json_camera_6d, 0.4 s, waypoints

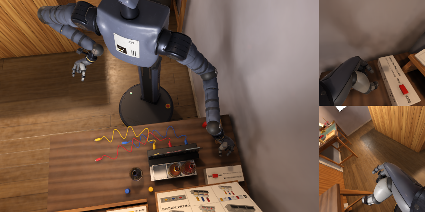R -502 -181 1323, -27 93 25, -79 -37 49, 53, tips 15 0 124, 15 93 125, 6 43 74, -10 40 66, -22 39 59. L 367 272 1208, -7 82 56, -97 7 -23, 16, tips 15 -25 124, 16 -68 125, 7 -43 73, -10 -40 66, -21 -39 60. Base. Camera 1350, 2 -35 -94
{"right": {"position": [-0.502, -0.181, 1.323], "rotation": [-0.549, 0.065, -0.833, -0.790, -0.366, 0.492], "gripper": 0.053, "thumb": [0.015, 0.000, 0.124], "index": [0.015, 0.093, 0.125], "middle": [0.006, 0.043, 0.074], "ring": [-0.010, 0.040, 0.066], "little": [-0.022, 0.039, 0.059]}, "left": {"position": [0.367, 0.272, 1.208], "rotation": [0.228, 0.561, -0.796, -0.971, 0.068, -0.230], "gripper": 0.016, "thumb": [0.015, -0.025, 0.124], "index": [0.016, -0.068, 0.125], "middle": [0.007, -0.043, 0.073], "ring": [-0.010, -0.040, 0.066], "little": [-0.021, -0.039, 0.060]}, "base": [0.000, 0.000, 0.000]}

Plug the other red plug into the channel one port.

{"right": {"position": [-0.502, -0.181, 1.323], "rotation": [-0.549, 0.065, -0.833, -0.790, -0.366, 0.492], "gripper": 0.053, "thumb": [0.015, 0.000, 0.124], "index": [0.015, 0.093, 0.125], "middle": [0.006, 0.043, 0.074], "ring": [-0.010, 0.040, 0.066], "little": [-0.021, 0.039, 0.059]}, "left": {"position": [0.364, 0.262, 1.207], "rotation": [0.225, 0.562, -0.796, -0.971, 0.064, -0.229], "gripper": 0.016, "thumb": [0.015, -0.025, 0.125], "index": [0.015, -0.068, 0.125], "middle": [0.007, -0.043, 0.075], "ring": [-0.010, -0.040, 0.066], "little": [-0.021, -0.039, 0.060]}, "base": [0.000, 0.000, 0.000]}
